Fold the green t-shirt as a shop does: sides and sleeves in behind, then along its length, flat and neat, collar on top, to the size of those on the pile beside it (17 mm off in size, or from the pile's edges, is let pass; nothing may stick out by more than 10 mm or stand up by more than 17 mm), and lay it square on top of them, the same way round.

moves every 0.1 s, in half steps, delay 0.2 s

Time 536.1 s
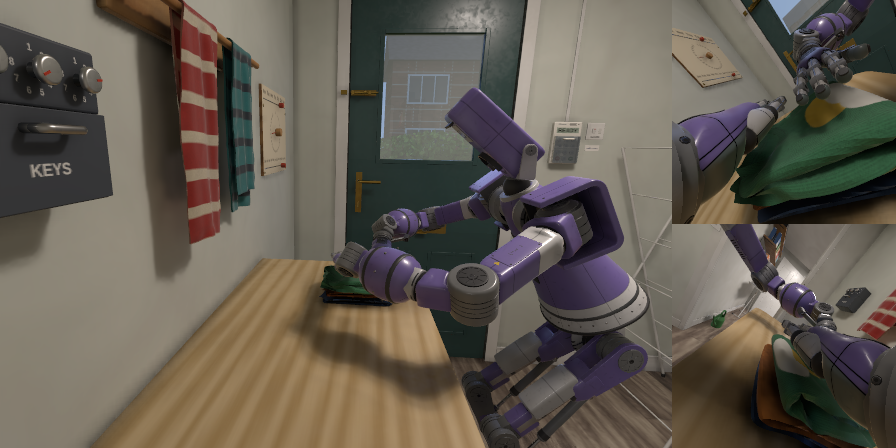C512 R540598514490589456482455413029t555604574i527643597m505653602r482645597e601568606 L510598502495590544510544411029t555396575i527357597m504347602r482355598e568566411

R501504494498496500500 L503506507502506500500
R501504496 L503504506502504500500
R502502498
hold
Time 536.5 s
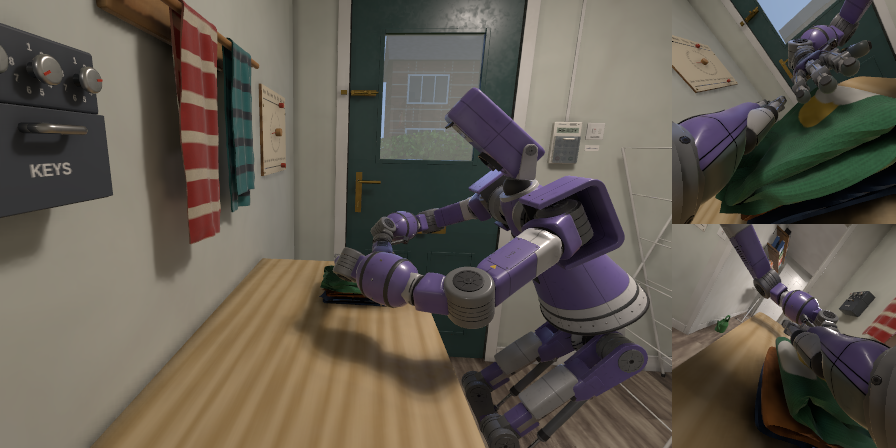C512 R541600512492588454486453413029t555604574i527643597m505653602r482645597e600570604 L512599504498588547504547412029t555396575i527357597m504347602r482355598e567569414

L498500500
hold
L500500500
hold
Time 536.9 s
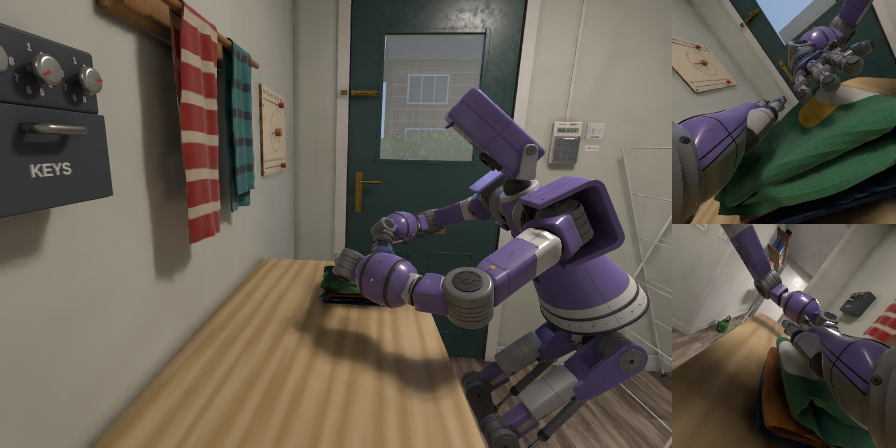C512 R541600511492588454486453413029t555604574i527643597m505653602r482645597e600571604 L512600505498588547504547412029t555396575i527357597m504347602r482355598e567570414

R500504500 L500506500
R500512500 L500512500
R500518500 L500516500
R500520500 L500520500
R500522500 L500522500
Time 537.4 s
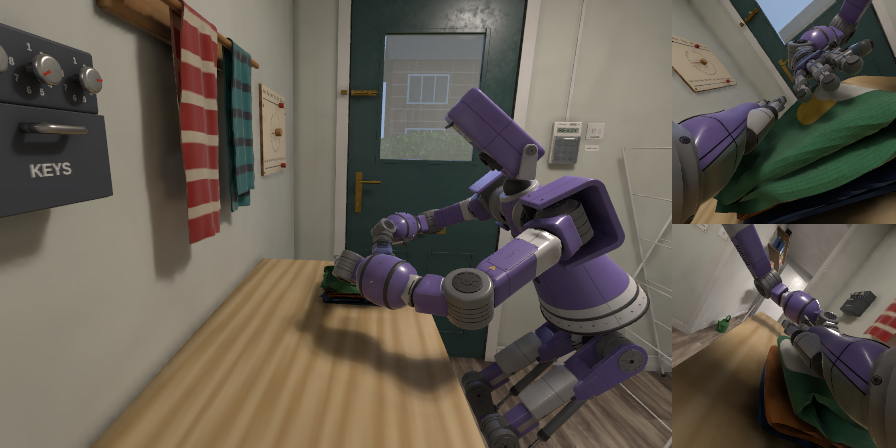C512 R541601511492588454486453413029t555604574i527643597m505653602r482645597e600571604 L512601505498588547504547412029t555396575i527357597m504347602r482355598e567570414

R500522500 L500522500
R500520500 L500520500
R500518500 L500518502
R500516500 L500516502
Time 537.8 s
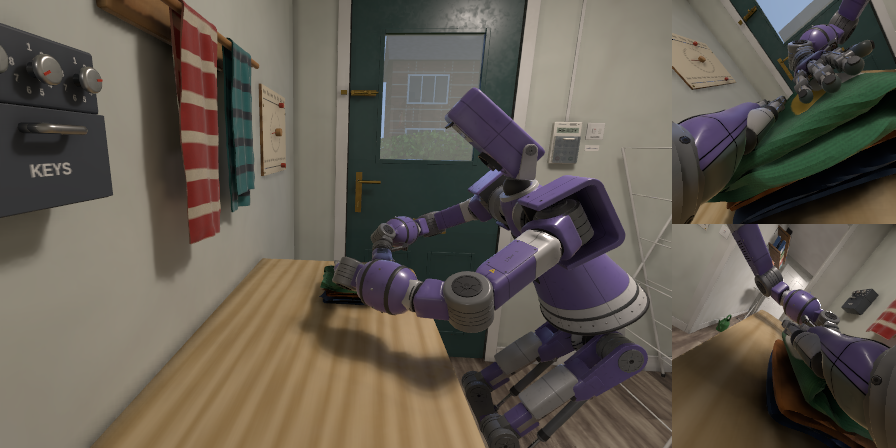C512 R541606511492588454486453413029t555604574i527643597m505653602r482645597e601573603 L512605504498588547504547412029t555396575i527357597m504347602r482355598e568572415

R500516500 L500514500
R500514500 L500514498
R500512500 L500512500
R500508500 L500510500
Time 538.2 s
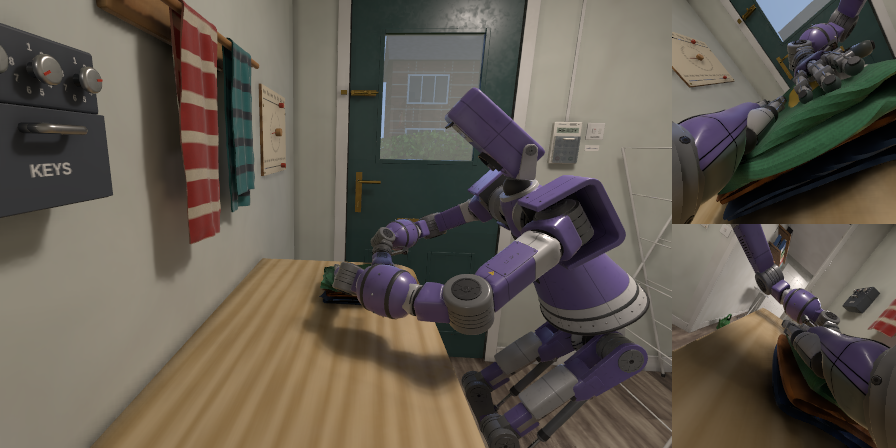C512 R541609511492588454486453413029t555604574i527644597m505653602r482645597e601575602 L512609505498588547504547412029t555396575i527357597m504347602r482355598e568574416

R500508500 L500508500
L500508500
R500506500r501499501
Rm499500500r501499502 L500506500
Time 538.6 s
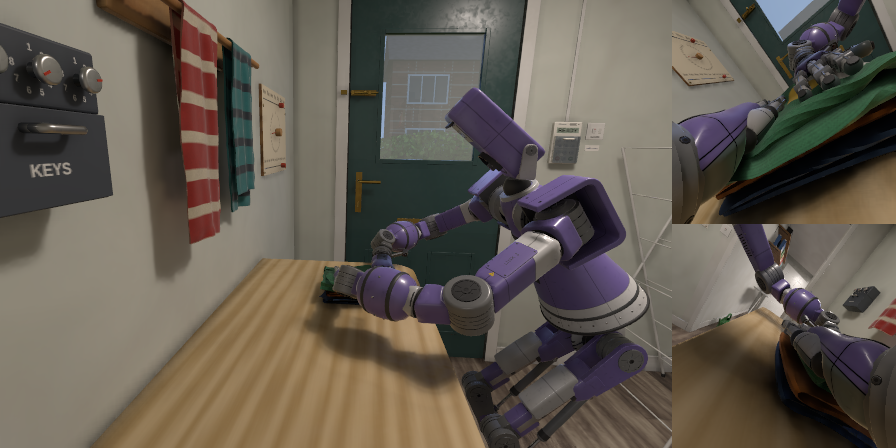C512 R541611511492588453486453413030t555604574i526644596m505654602r482646596e602576602 L512610505498588547504547412030t555396574i527357597m504347602r482355597e569575417

Ri501499501
Ri501499502m499499501
Rm500499501r500498502
Ri500498502
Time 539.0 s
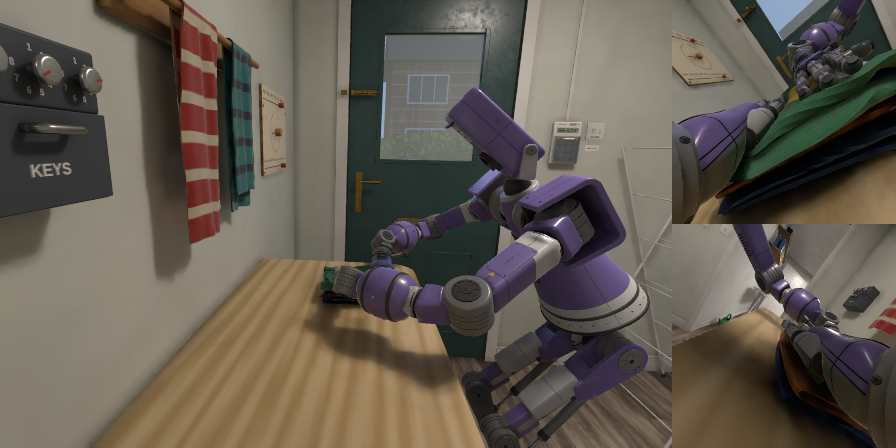C512 R541611512492588453486453413030t555604574i527644596m504654601r482646597e602576602 L512610505498588547504547412030t555396574i527357597m504346602r482355597e569575417

hold
Rm500499501
hold
Rt501499501
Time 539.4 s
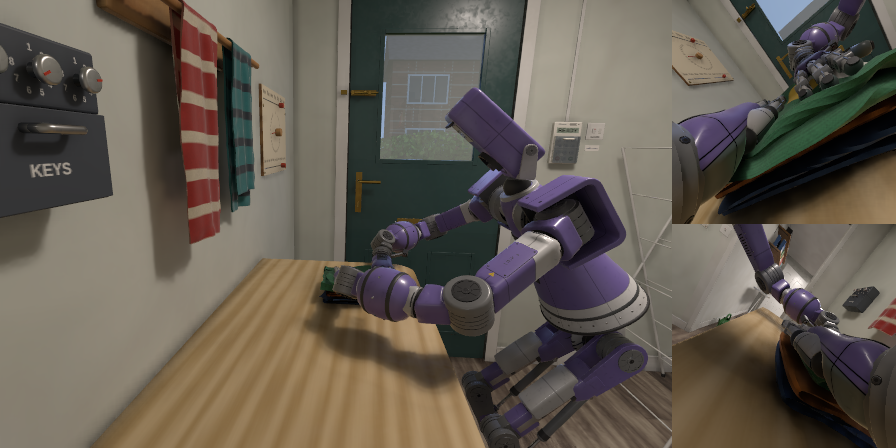C512 R541611511492588453486452413029t555604574i527643597m504653602r482645597e602576602 L512610505498588547504547412030t555396574i527357597m504346602r482355597e569575417

R500502500r500498502 L500502500
R500500500
R500498500i501499501 L500498500
R500494500 L500496500
R500490500t499501500m500500501 L500492500e497490493
R500488500m500501500e495488505 L500488500
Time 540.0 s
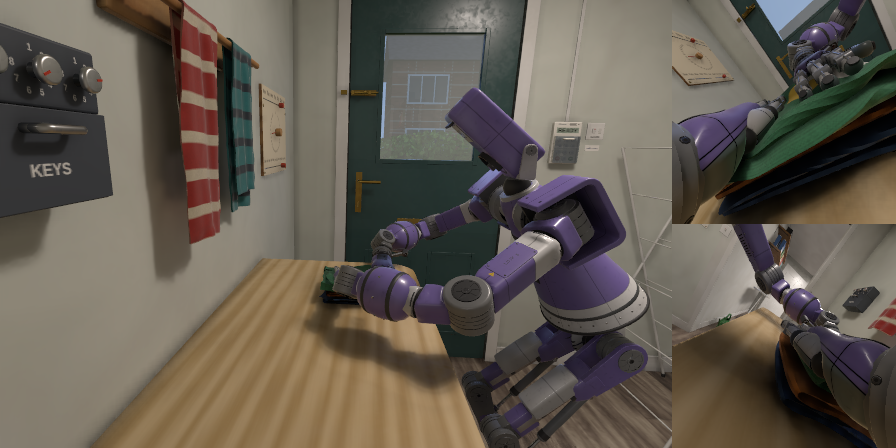C512 R541610511492588453486453413030t556603575i527643597m504653602r482644598e602576602 L512610505498588547504547412030t555396574i527357597m504346602r482355597e569575417

R500486500r500500501 L500484500
R500482500t501500499i499501500m500501499r500501499 L500482500
R500482500t500500499m500501498 L500482500
R498480500 L500480500
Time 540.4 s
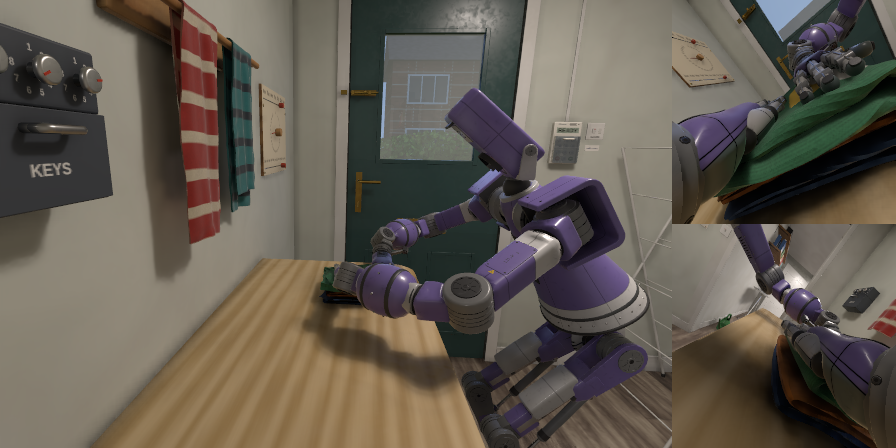C512 R541608511492588454486453413030t555604575i527643598m504654602r482644599e601574603 L512608505498588547504547412030t555396574i527357597m504346602r482355597e568573416

R500480500i500501499 L500480500
R500480500i500501498m500501498 L500480500
R500480500m500501498 L500482500
R500482500m500502497 L500484500
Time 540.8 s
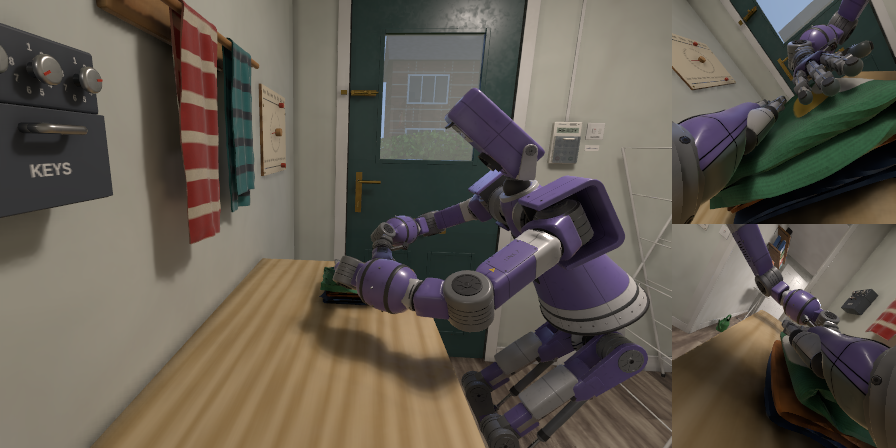C512 R541604511492588454486453413029t555604574i527644597m504652604r482645598e600572603 L512604505498588547504547412030t555396574i527357597m504346602r482355597e568571415

R500486500i500501498 L500486500
R500490500m500503496 L500490500
R500494500 L500494500
hold
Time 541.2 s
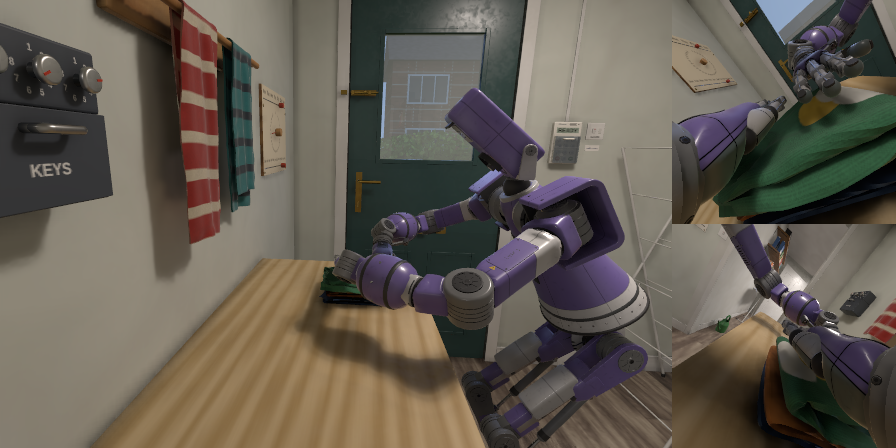C512 R541600511492588454486453413028t555604574i526642599m504651606r482645598e600571604 L512600505498588547504547412030t555396574i527357597m504346602r482355597e567570414

hold
hold
R500498502500502498500 L499498496500498498500
R503496504499504494500 L501496494499496496500
R505494507498506492500 L502492489501494494500
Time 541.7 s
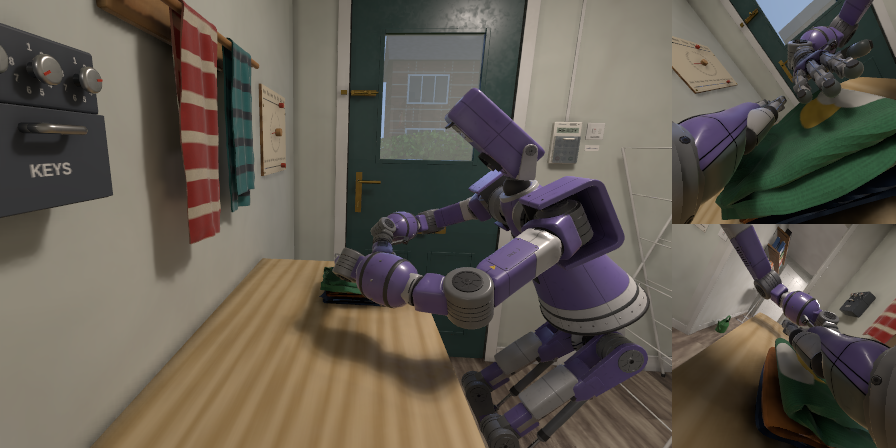C512 R541600511492588454486453413027t555604574i526641600m504651606r482645598e600571604 L512600505498588547504547412030t555396574i527357597m504346602r482355597e567570414

R506492511498508490500 L505490485502492489500
R507488513497512486500 L506488480502488487500
R509486515497514484500 L506488478501486485500
R509486517495516485500 L508486478503486483500
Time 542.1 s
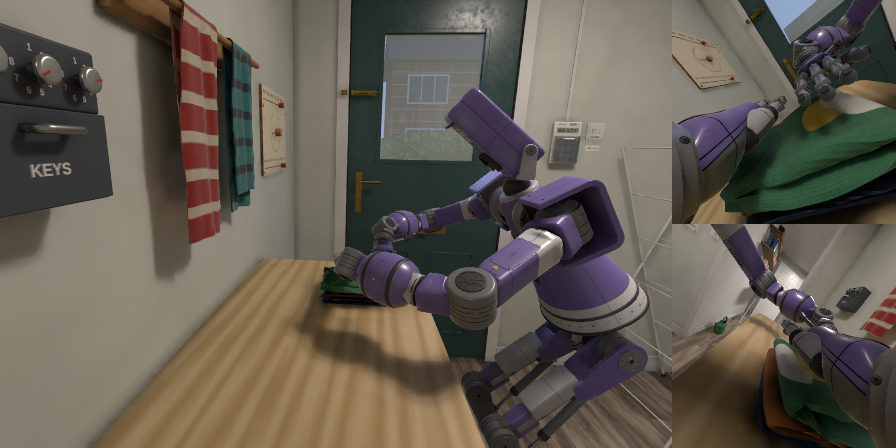C512 R542598513495588453480453414027t555604574i526641600m504651606r482645598e601569605 L512598502501588548510547412030t555396574i527357597m504346602r482355597e568569412

R509486517495516483500 L508486478502484481500
R509486517494516481500 L510486476502482481500
R509486515494516481500 L510486478504484481500
R509488515495516483500 L510488480504484481500e515486473
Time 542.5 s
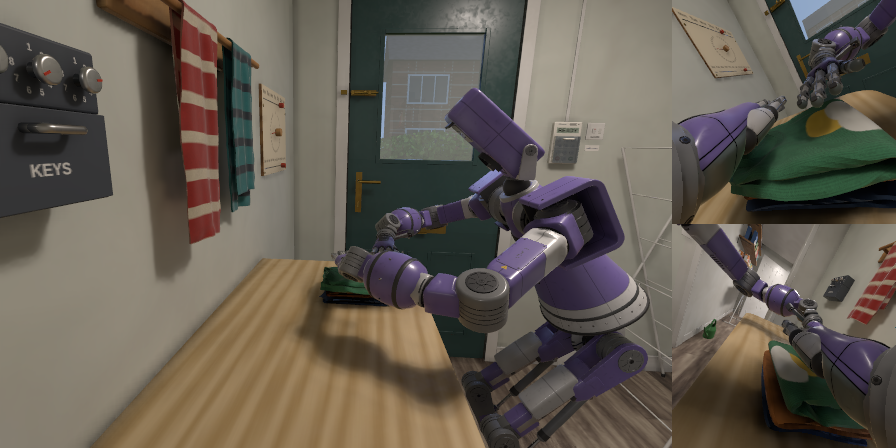C512 R544595516500587451465454419027t555604574i526641600m504651606r482645598e605567609 L514595498506587549525546415030t555396574i527357597m504346602r482355597e571567406

R509488515493516483500 L511488482504484481500e515484473
R509488513493516483500 L510488480504484481500e517486472
R507490513493516483500 L511490482505484483500
R507490513492516481500 L511490484507484482500
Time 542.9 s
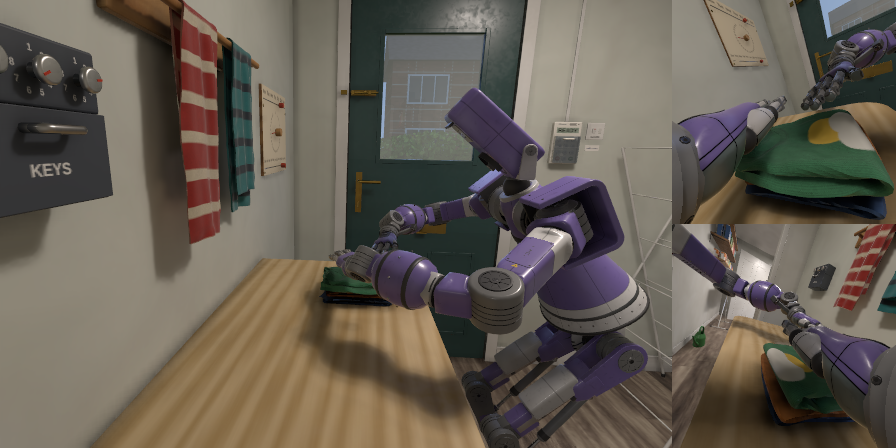C512 R546592519505584446449456426027t555604574i526641600m504651606r482645598e609563612 L516592493511584553542544421030t555396574i527357597m504346602r482355597e574564400

R507492513492516481500 L509490484507484482500
R507492513493518483500e519478513 L509492484506484480500
R507492513493518483500 L509494486504484481500
R505494513491516483500 L509494486507484482500
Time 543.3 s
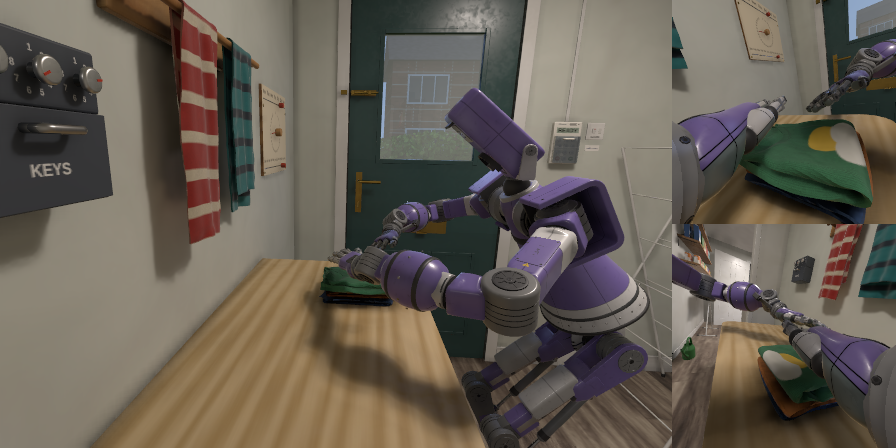C512 R547590522509580441435460435027t555604574i526641600m504651606r482645598e613561614 L519590490515580558557541428030t555396574i527357597m504346602r482355597e578563395

R505496513491516483500 L511496486509482482500
R503496514489518484500 L513496485509482482500
R501496514487520484500 L514496487509482484500
R500496512485520485500 L516496489511482484500
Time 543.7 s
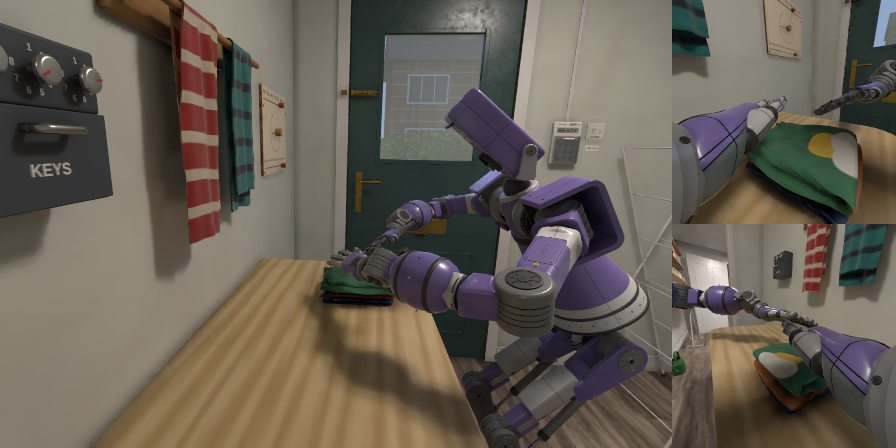C512 R549589524511575435423465447027t555604574i526641600m504651606r482645598e618557617 L521588487519575564570535438030t555396574i527357597m504346602r482355597e582561390

R498498513485520485500 L516498489513482483500
R496498513485520485500 L516498489515480483500
R496498513485520485500 L514500489515480483500
R496500511483520487500 L515500491515480485500
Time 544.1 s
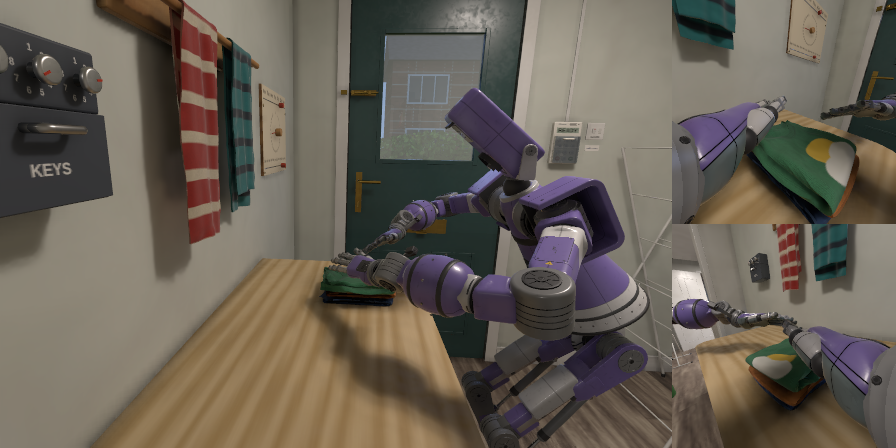C512 R549588527509567426413470462027t555604574i526641600m504651606r482645598e622555618 L524587485518567572582530451030t555396574i527357597m504346602r482355597e587559386

R496500511481520487500 L515500493517480484500
R493500507481520487500 L513498495517480484500
R493500505483520487500 L514500497515482485500
R493500503484520489500 L510500500516482487500
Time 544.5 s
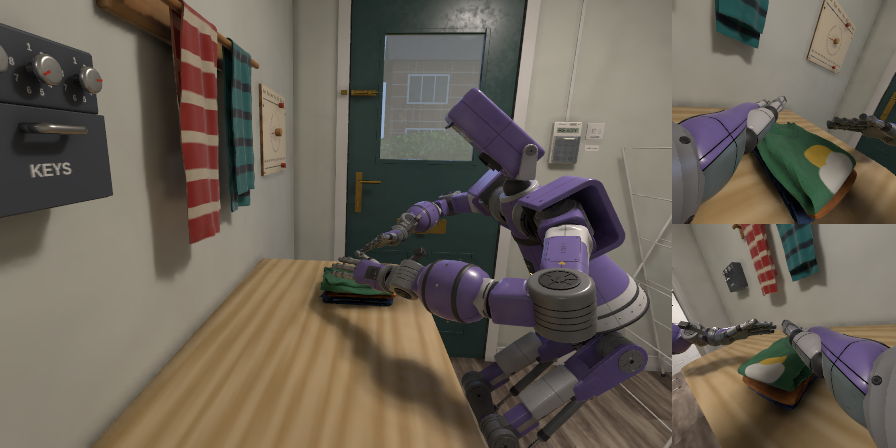C512 R548587529504556417405475479027t555604574i526641600m504651606r482645598e626554619 L527587483514556582591525467030t555396574i527357597m504346602r482355597e592558382

R492500502482520491500 L509500502516482489500
R491502498482520491500 L507500507516482489500
R491502494482518491500 L505500507516482489500
R490502492482518491500 L503502507516482489500
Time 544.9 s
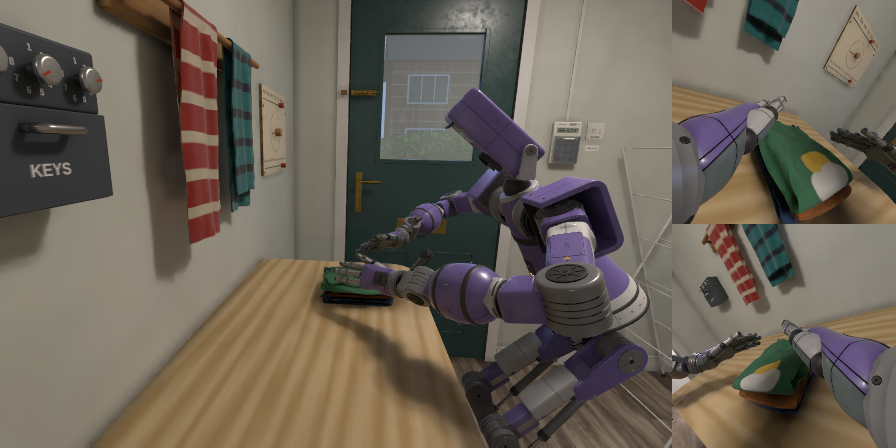C512 R546586529495545411402482496027t555604574i526642600m504651606r482645598e628554619 L529586483507545589597518483030t555396575i527357597m504346602r482355597e594553380

R492502489482518493500 L504506509517484491500
R490504490482518493500 L504506509517484491500
R488506490480518494500 L504508509518482490500
R488508492481518496500 L502508510519482492500
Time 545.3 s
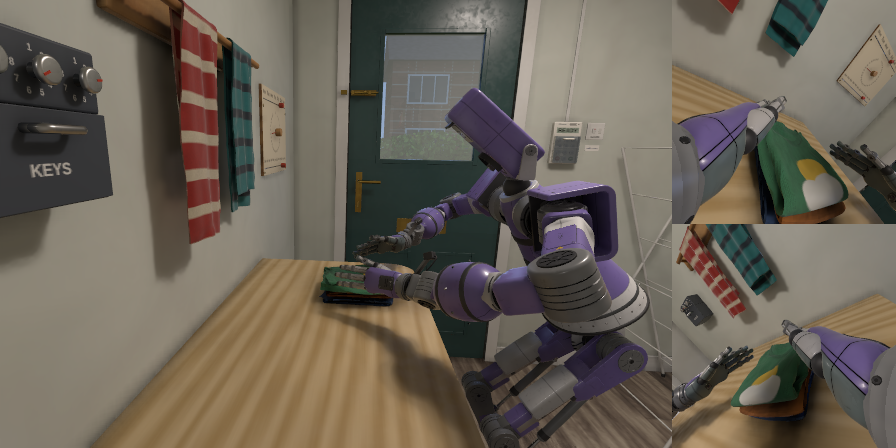C512 R543586528485534407401488511027t555604574i526642600m504651606r482645598e627557619 L530586485498534594599512497030t555396575i527357597m504346602r482355597e591549380

R488508492481518496500e502542487 L500508510517484493500
R488510490481518496500 L500508508517484495500
R488510490483518497500 L500510508517484495500
R488508492485516499500 L500510508515486495500
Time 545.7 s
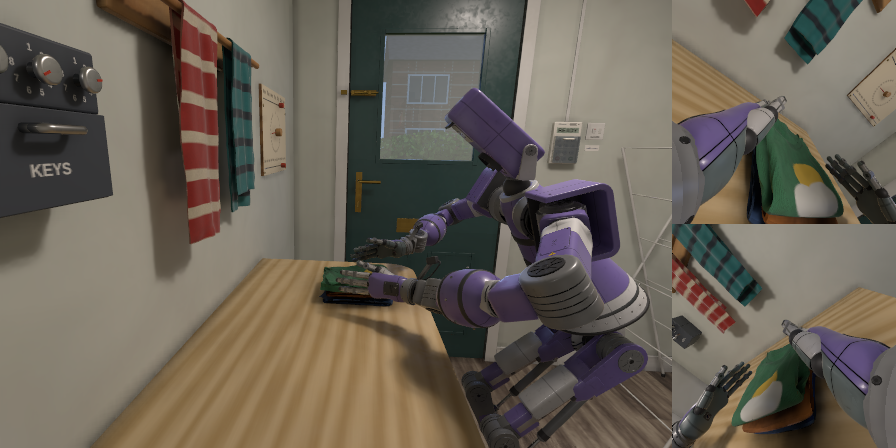C512 R540587526474522406403495525028t555604574i526642599m504651606r482645598e627564617 L530587487488521597599505511030t555396575i527357597m504346602r482355597e590553382

R489508494485514499500 L499510506515486495500
R491508496485512499500 L499508506514488497500
R491508496487512498500 L499506506512488498500
R493508495489510498500 L499506504510492498500
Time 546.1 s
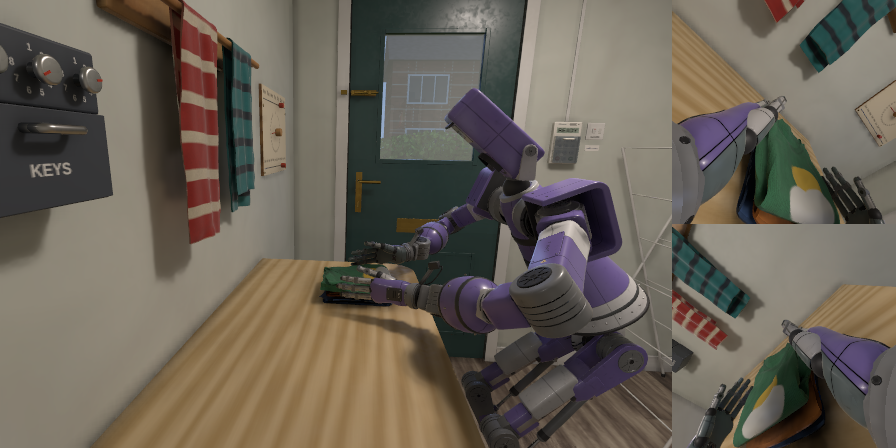C512 R537589524464511408407500537028t555604574i526642599m504651606r482645598e626572613 L529589489478511597597500522030t555396575i527357597m504346602r482355597e588558385

R493506495492508500500 L499506504508494498500
R495504497 L498504502506494499500
R498502498496504501500
L500500500502498500500
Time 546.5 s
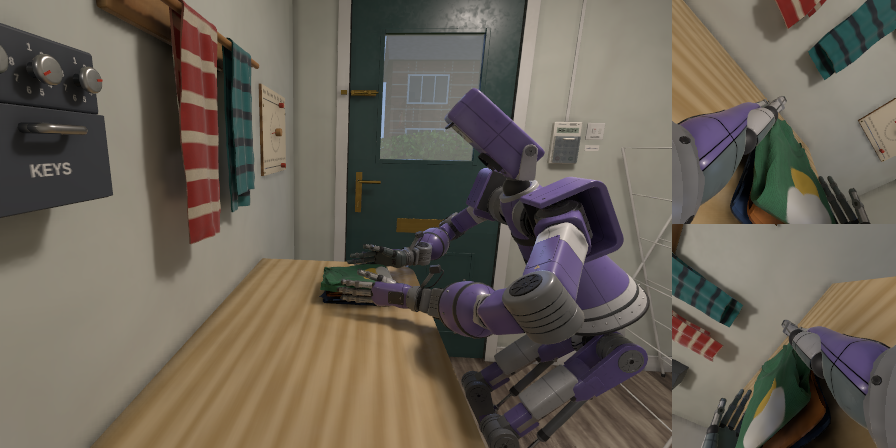C512 R536590523457504410410504543028t555604574i526642599m504651606r482645598e626578610 L529590489472504596596497528030t555396575i527357597m504346602r482355597e587561387

R500500498 L500500500
hold
hold
R498500498 L498500502
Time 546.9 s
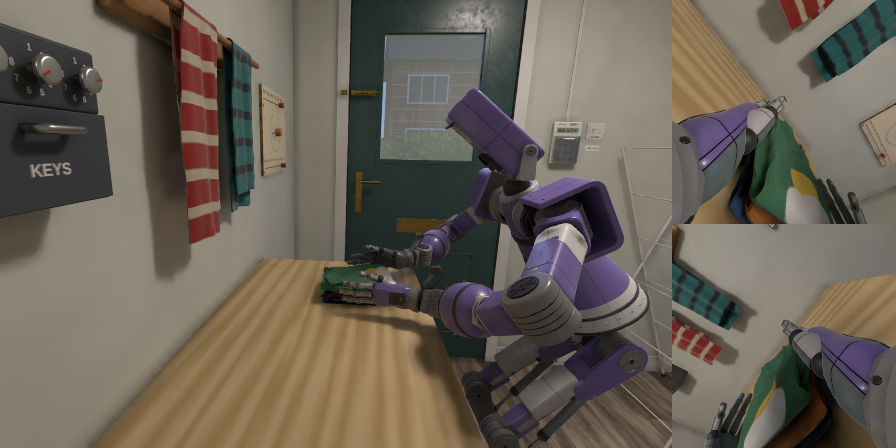C512 R535590523455502411411504545028t555604574i526642599m504651606r482645598e626579610 L529590490470502595595496530030t555396575i527357597m504346602r482355597e586562387

R495500497 L495500505500498500500
R493500495 L493500507
R491500494 L492500510500498500500
R488500492 L492500512500496500500
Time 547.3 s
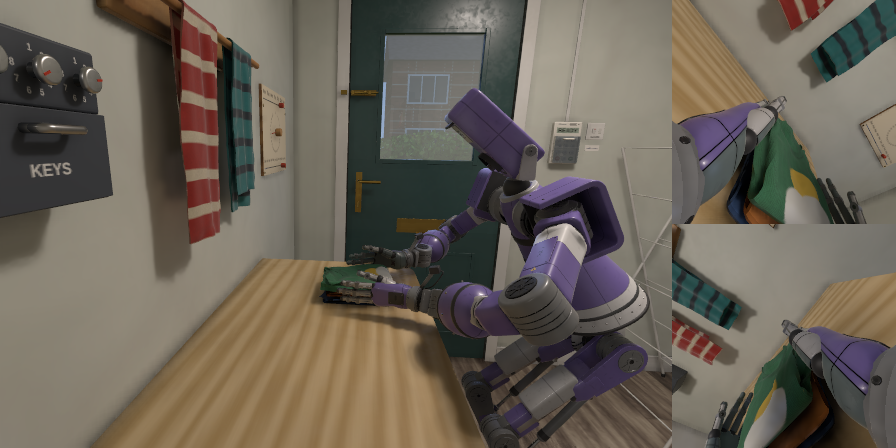C512 R535590523455502411411504545028t555604574i526642599m504651606r482645598e626579609 L528590490469502595595496531030t555396575i527357597m504346602r482355597e586563388

R488500492 L492500514
R490500492 L492500514
R493500493 L494498513500498500500
R497500494 L496500511
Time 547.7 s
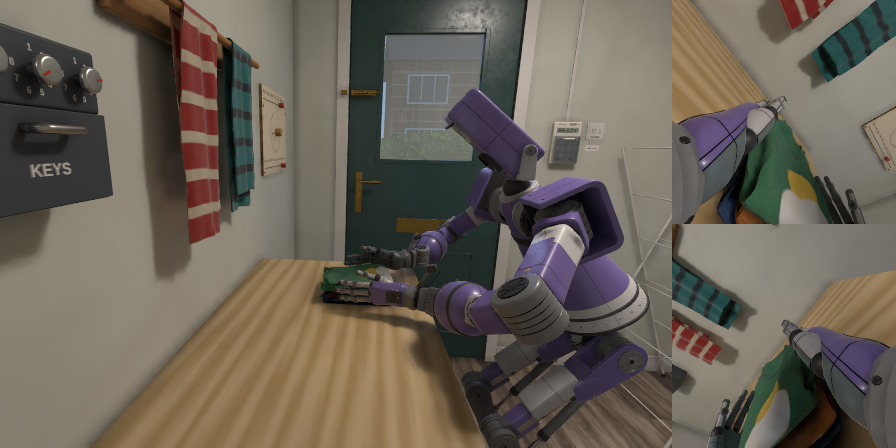C512 R532590521456502410411504545028t555604574i526642599m504651606r482645598e624581608 L526590493467502594594495533030t555396574i527357597m504346602r482355597e583564390

R498500492 L498500511
R498500492 L500500510
R498500492 L500500510
R499500494 L500500510
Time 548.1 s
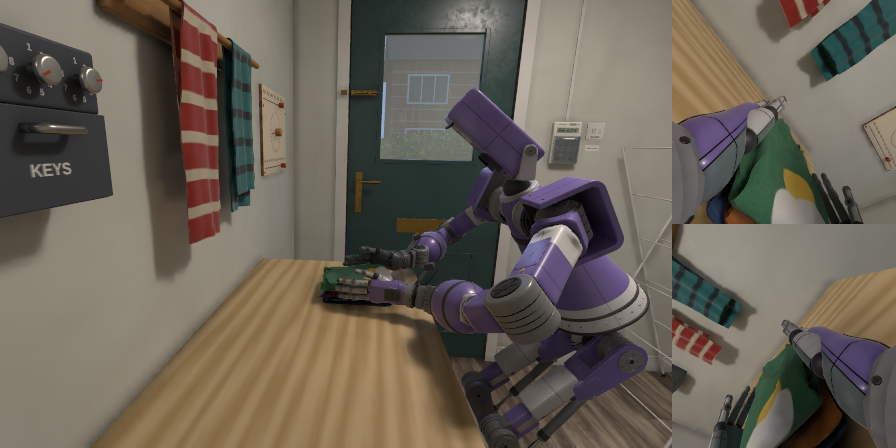C512 R531590519455502410411504545028t555604574i526642599m504651606r482645598e622582607 L525590495466502594594496534030t555396575i527357597m504346602r482355597e582565392

R499500494 L500500510
R499500494 L500500510
R501500494 L500502510
R501500494 L500502510
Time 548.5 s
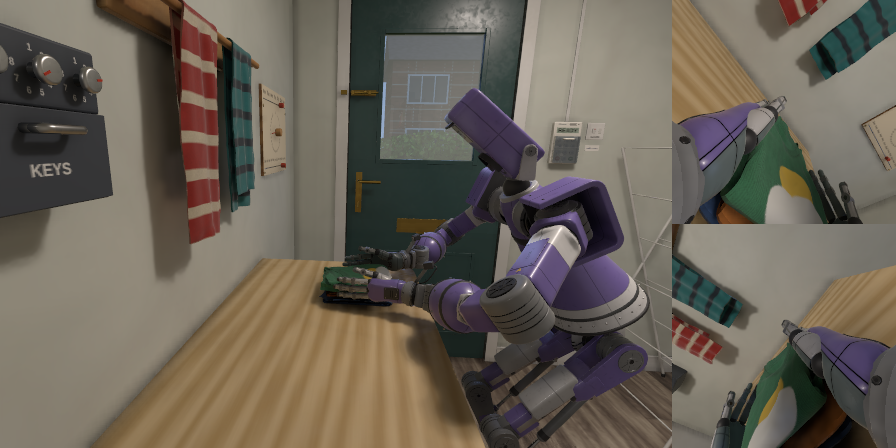C512 R531590518455502411411504545028t555604574i526642599m504651605r482645598e621582606 L525590497466502594594495534030t555396575i527357597m504346602r482355597e580566394

R501500494 L502500508
R499500494 L502498508
R501500494 L502500508r501500500
L502500508
